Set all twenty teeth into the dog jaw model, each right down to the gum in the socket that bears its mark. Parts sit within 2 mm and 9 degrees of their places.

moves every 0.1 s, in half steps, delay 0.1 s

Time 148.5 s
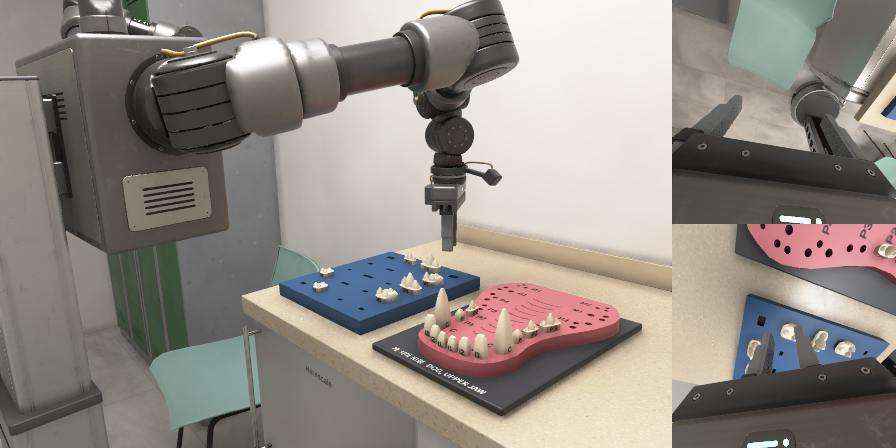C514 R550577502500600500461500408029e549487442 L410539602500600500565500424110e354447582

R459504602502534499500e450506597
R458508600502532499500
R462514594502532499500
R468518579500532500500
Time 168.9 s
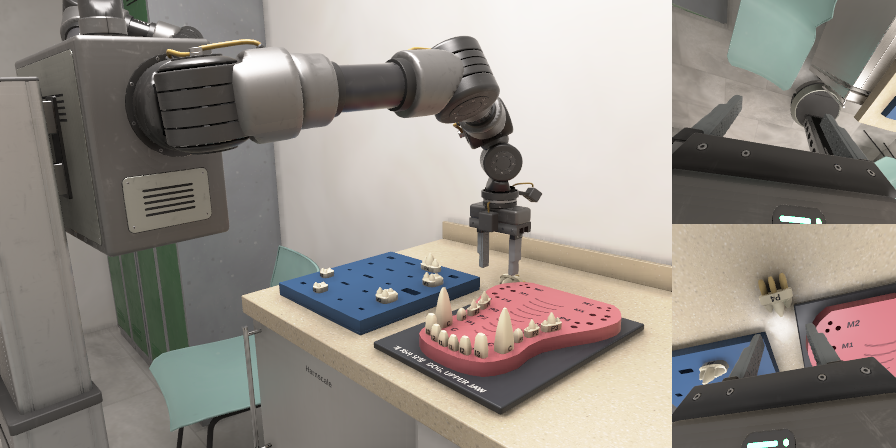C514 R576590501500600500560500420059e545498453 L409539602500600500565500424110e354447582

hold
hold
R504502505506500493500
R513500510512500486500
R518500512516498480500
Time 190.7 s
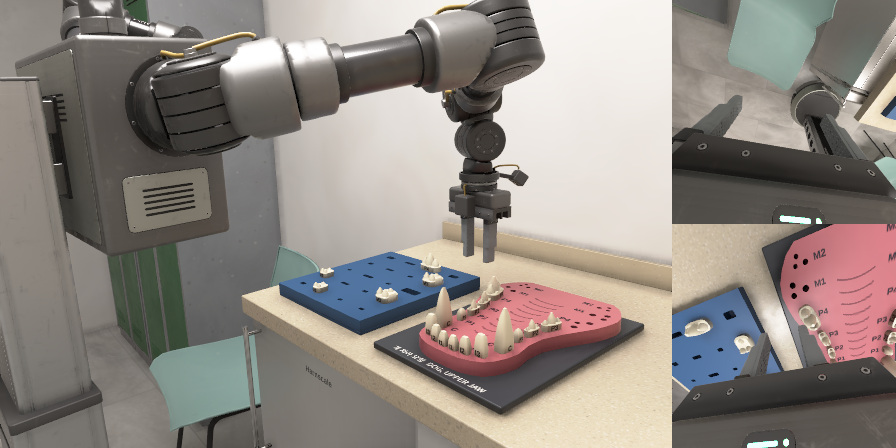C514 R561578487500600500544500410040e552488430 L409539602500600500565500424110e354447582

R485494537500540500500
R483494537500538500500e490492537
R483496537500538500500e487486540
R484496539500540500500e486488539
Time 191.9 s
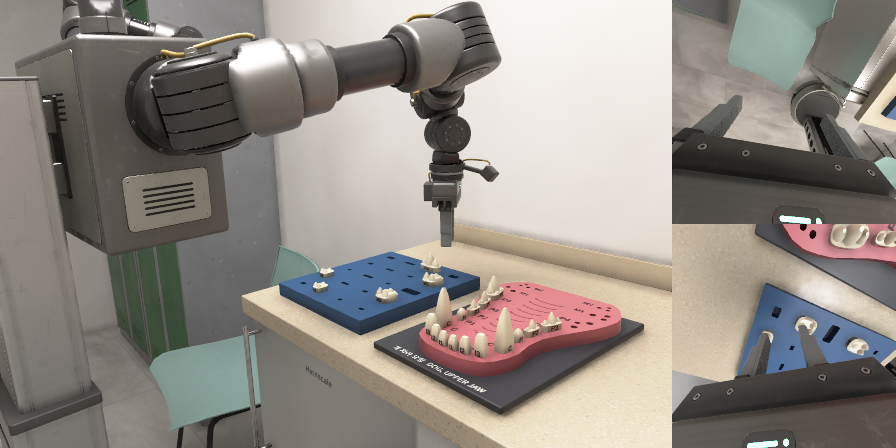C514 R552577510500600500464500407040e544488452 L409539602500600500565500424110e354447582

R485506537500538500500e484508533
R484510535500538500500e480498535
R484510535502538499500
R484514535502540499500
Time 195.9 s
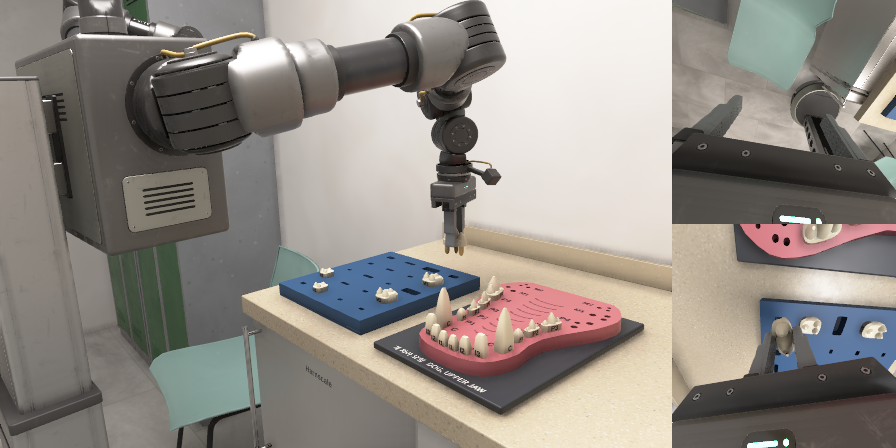C514 R557577503500600501444501417025e547486446 L409539602500600500565500424110e354447582

R550496407500464500500
R551498405500464500500e517484421
R551502405500464500500
R550504407500464500500
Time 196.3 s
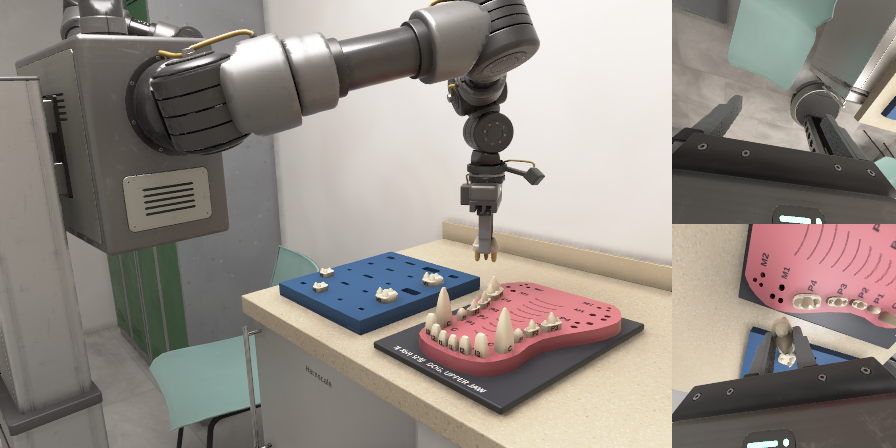C514 R567576484500600500467500406025e552483429 L409539602500600500565500424110e354447582

R549508405500464500500
R551508405499464498500
R551512405499464498500e505514430
R550516407500464500500e504524433
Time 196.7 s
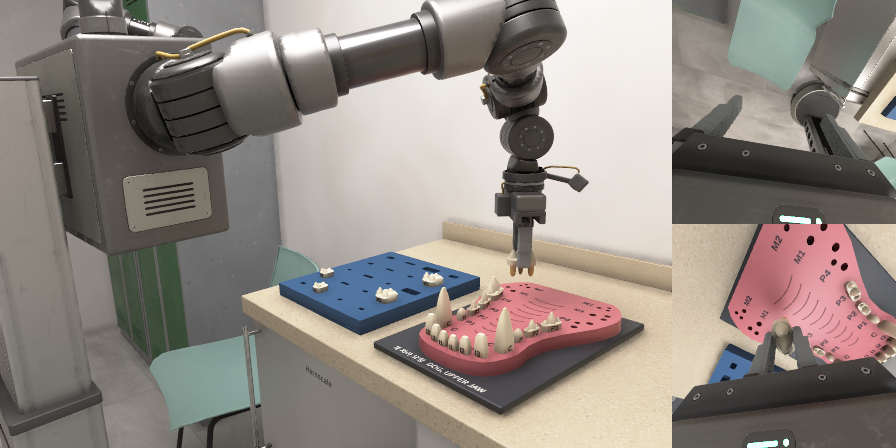C514 R578577466500600501491501400025e553483414 L409539602500600500565500424110e354447582

R546522413500464500500e503530440
R543526421499464498500e501526452
R534528436499464498500
R523528456500468500500
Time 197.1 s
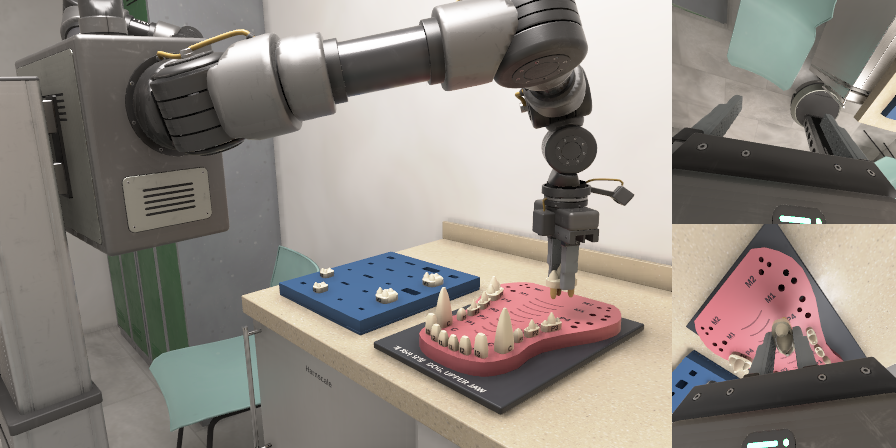C514 R587581448500600500517500401025e554488402 L410539602500600500565500424110e354447582

R513524475500480500500e501520487
R506518489e502524495
R502510495
hold
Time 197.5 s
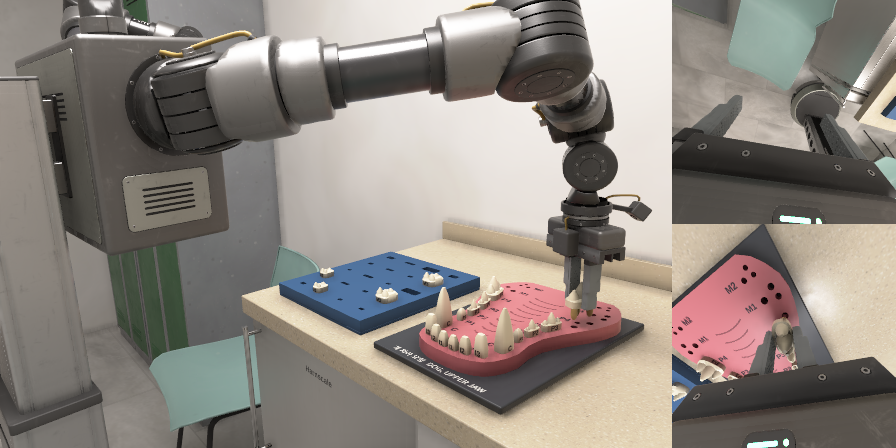C514 R591586442500600500531500405025e554492398 L409539602500600500565500424110e354447582

hold
hold
hold
R501502502
R501506502
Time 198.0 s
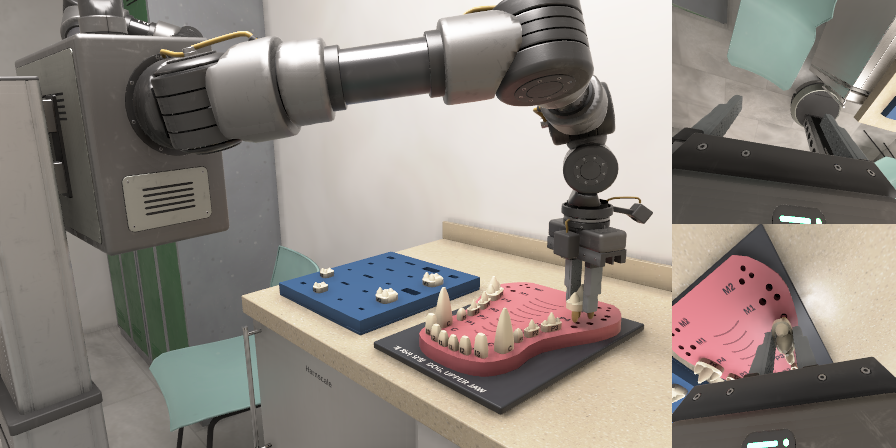C514 R591586441500600500531500405025e554492398 L409539602500600500565500424110e354447582

R499514503
R500520500
R500522500
R500524500
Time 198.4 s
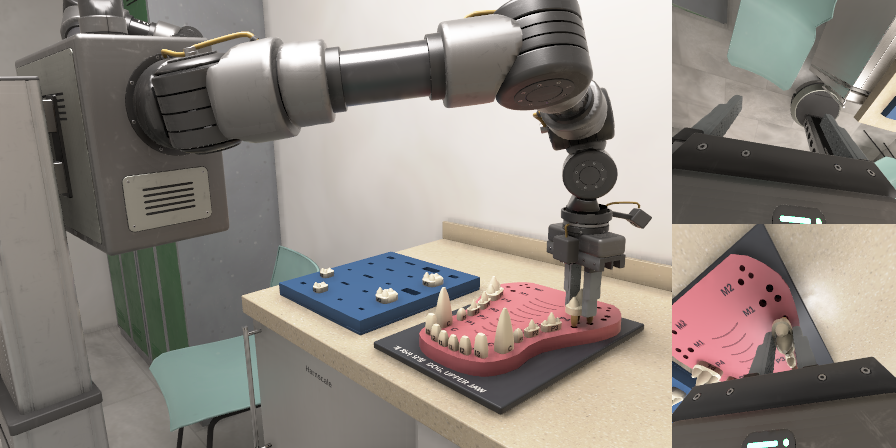C514 R591590442500600500531500405025e555494399 L409539602500600500565500424110e354447582

R500522500
R500516500
R500510500
hold
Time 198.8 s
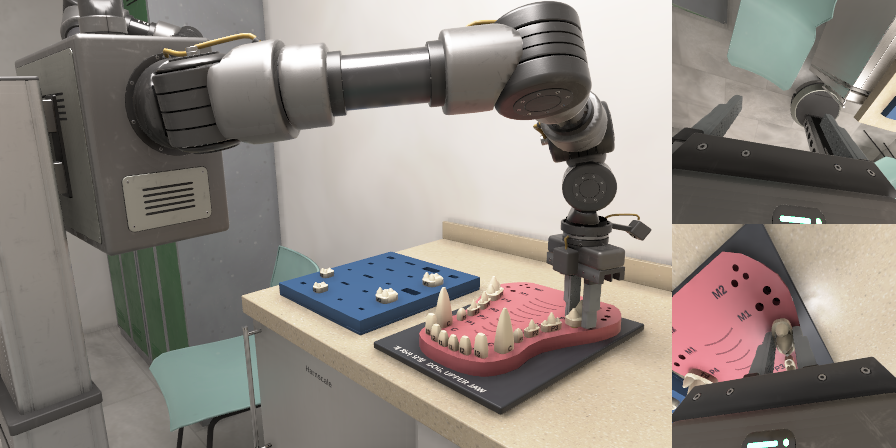C514 R591593442500600500531500405025e555496400 L409539602500600500565500424110e354447582

hold
R500502500500500500510
hold
hold
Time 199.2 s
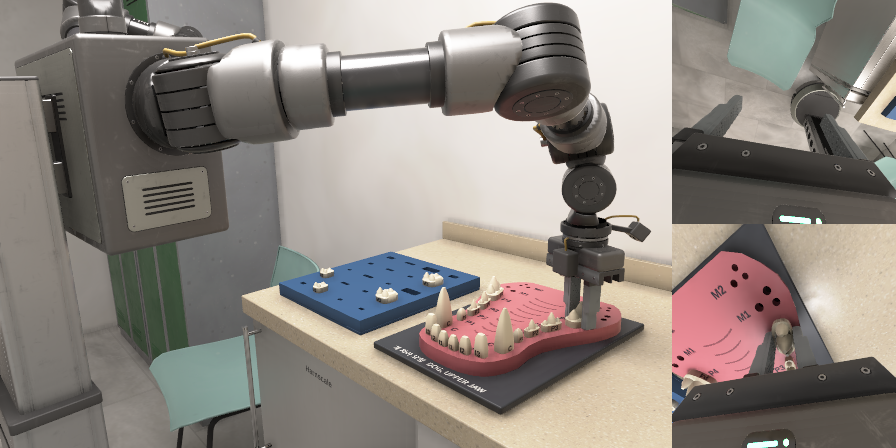C514 R591594442500600500531500405025e555496400 L409539602500600500565500424110e354447582

hold
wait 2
R499490498
R499476498
R500458500
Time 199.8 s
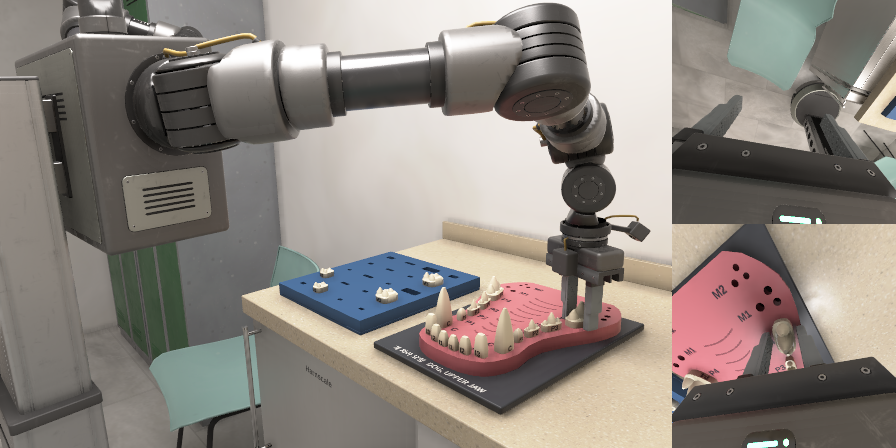C514 R591593442500600500531500405035e555496400 L409539602500600500565500424110e354447582

R497446503500502500500
R486442519500512500500
R470446537500524500500
R455458558500534500500
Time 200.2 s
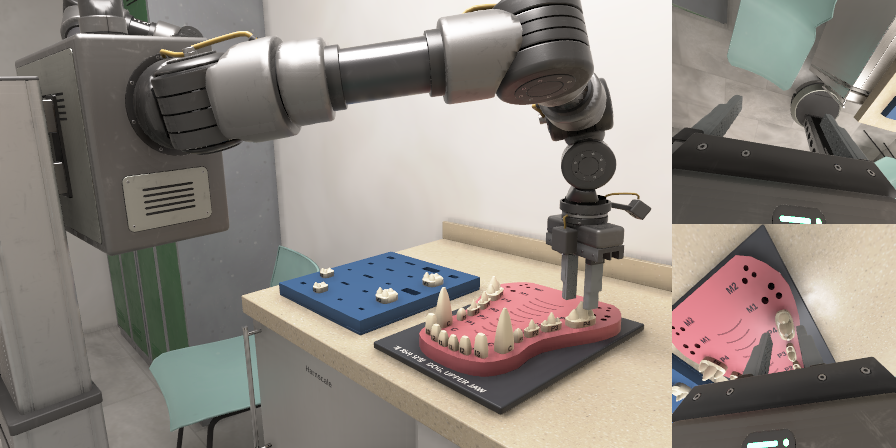C514 R590584443500600501528500404035e554491398 L409539602500600500565500424110e354447582

R444468574500540500500
R438478580499542503500e502486545
R436486579499542503516e500478556
R437490581500542500500e498478557
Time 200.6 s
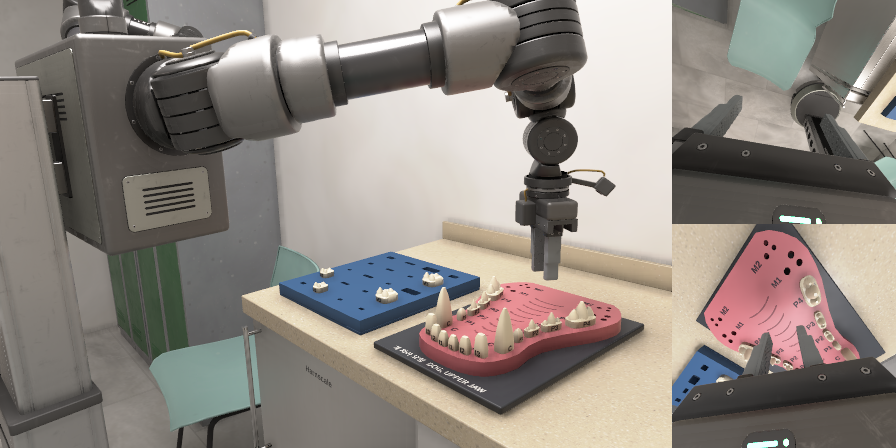C514 R579577456500600500502500400035e554488404 L409539602500600500565500424110e354447582

R436494579500542500500e498490562
R437498581501542502500e496492567
R435502582501542502500e493490575
R437504581500542500500e491496576
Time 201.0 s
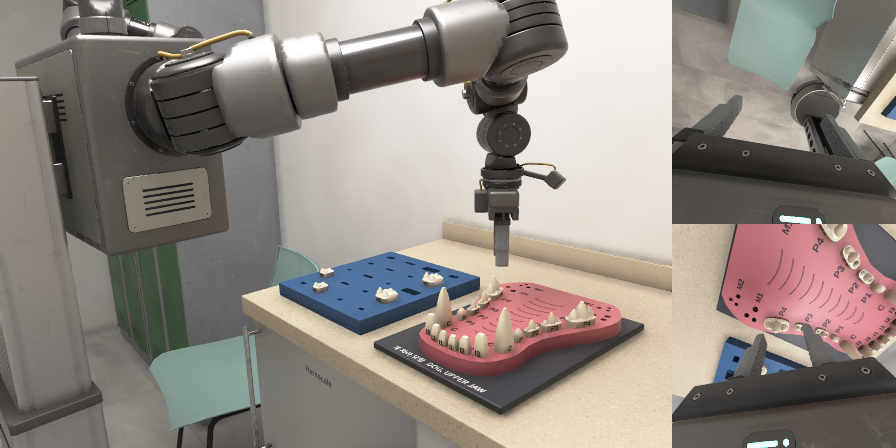C514 R566575472500600500474500404051e554485417 L409539602500600500565500424110e354447582

R437508581500542500500e490506574
R436514579500542500500e488516575
R437518577500542500500e484518576
R447524566500542500500
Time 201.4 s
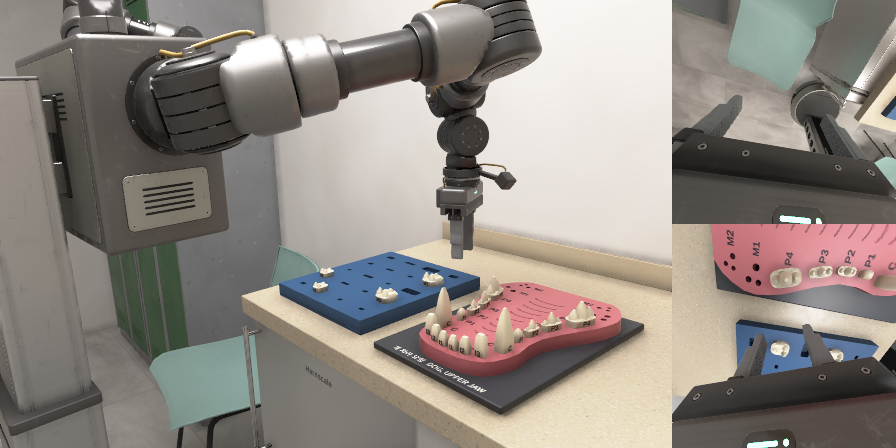C514 R552577491500600500444500417051e551487436 L409539602500600500565500424110e354447582

R458528555503542501500e485518556
R472530536503538501500e487508540
R484526520500532500500
R492516508500520500500
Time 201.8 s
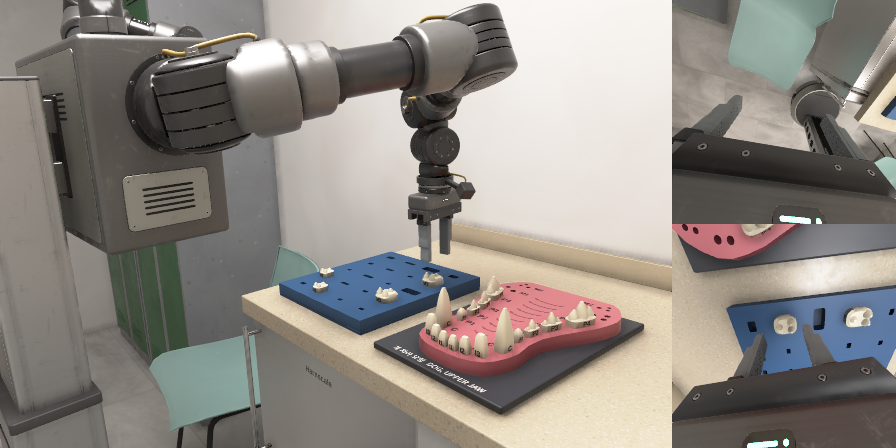C514 R544583500500600500423500436051e548489445 L409539602500600500565500424110e354447582

hold
hold
R502500499
hold
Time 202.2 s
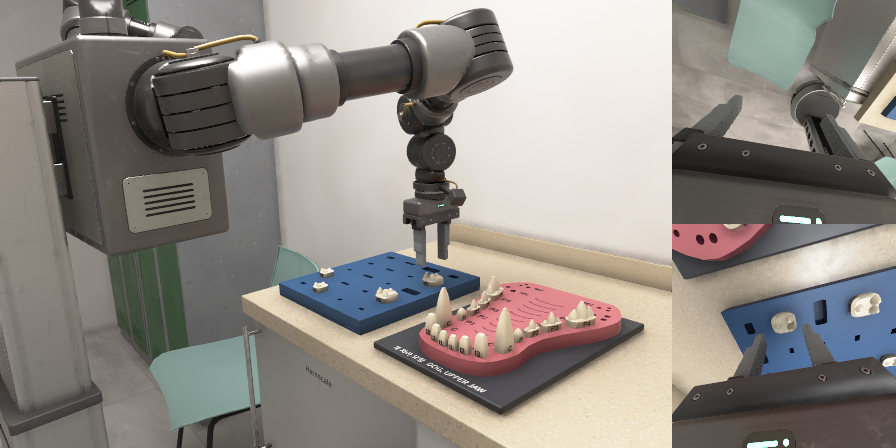C514 R543584501500600500420500440051e548490445 L409539602500600500565500424110e354447582

R501512497
R501530497500498500500
R501544497
R501548497
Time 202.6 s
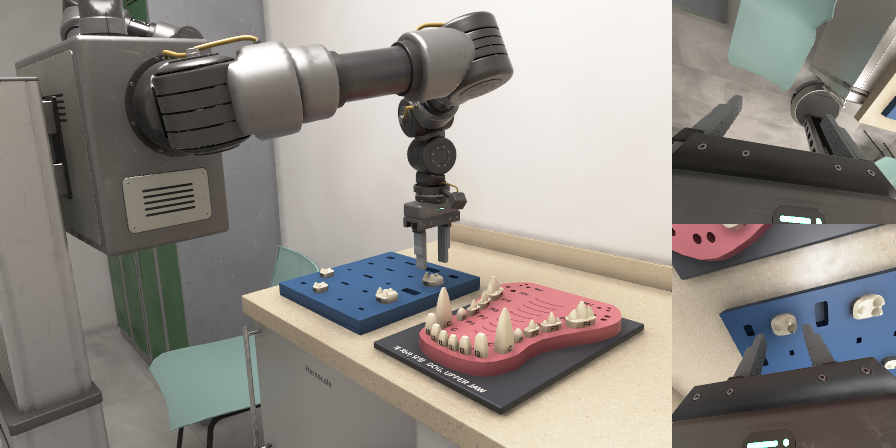C514 R543587501500600500420500440051e548492445 L409539602500600500565500424110e354447582

R499540498
R500528500
R500514500
hold
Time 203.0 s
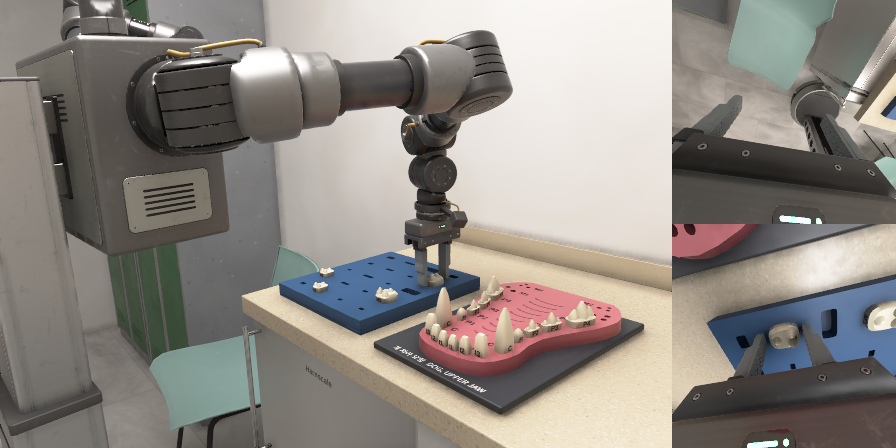C514 R544595501500600500420500440051e548497446 L410539602500600500565500424110e354447582

hold
R500500500500500500460
R500500500500500500460
R500500500500500500460
R500500500500500500460
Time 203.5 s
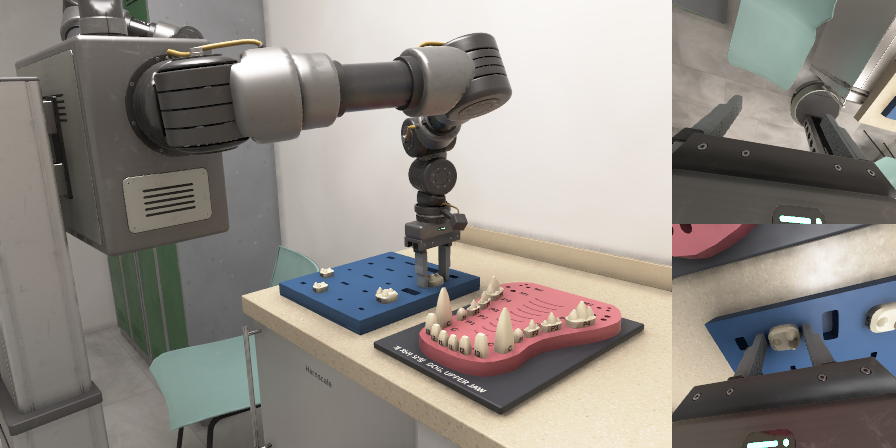C514 R544596500500600500420500440045e548498447 L409539602500600500565500424110e354447582

R500500500500500500490
R500500500500500500490
R500500500500500500490
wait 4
R500490500
R500478500
R500464500
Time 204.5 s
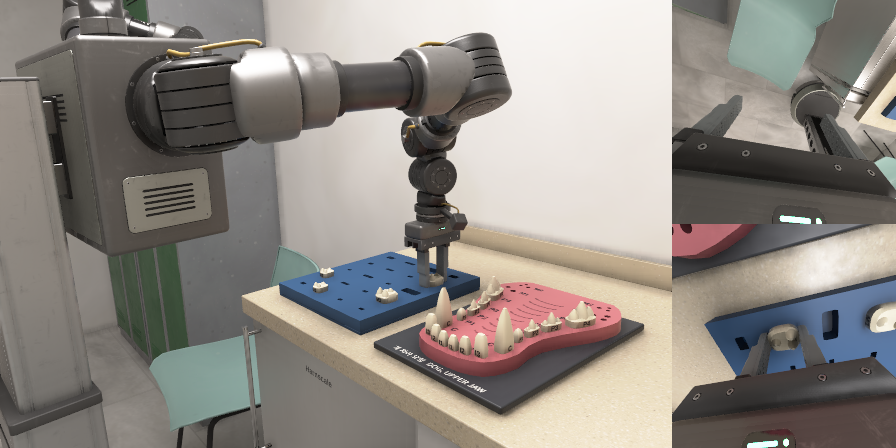C514 R544594501500600500420500440039e548497446 L409539602500600500565500424110e354447582

R503454497500498500500
R515450485500488500500
R531452470500476500500
R544458460500466500500e509460459
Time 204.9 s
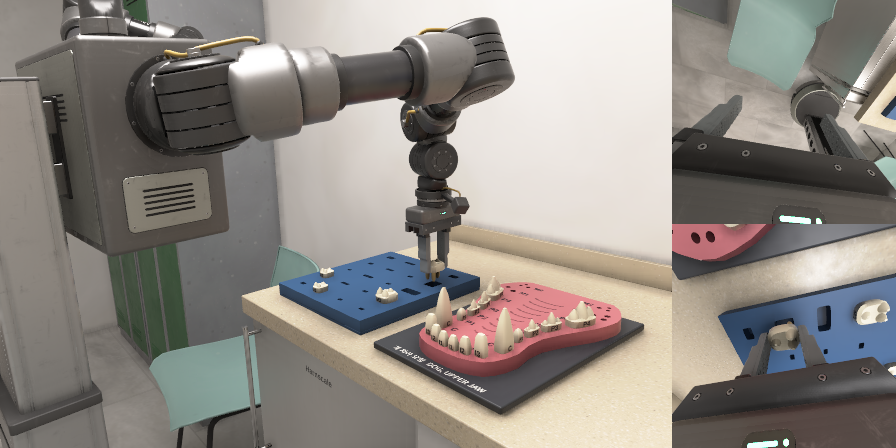C514 R545587500500600500422500437039e549492444 L409539602500600500565500424110e354447582

R548466454500460500500e509464455
R550470453500458500500e507468456
R551474452500458500500e507470454
R553474451500458500500e505474456
